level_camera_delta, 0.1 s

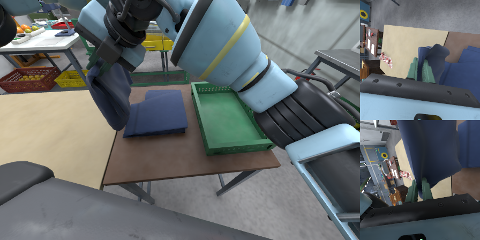R -205 143 288, -78 62 11, 63 77 12, 12. L -243 140 479, -66 74 14, 75 65 12, 13. Base. Camera 444, 0 77 64, 100 0 0

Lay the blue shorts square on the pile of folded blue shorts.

R500500500500500500496 L500500500500500500496 B507499500
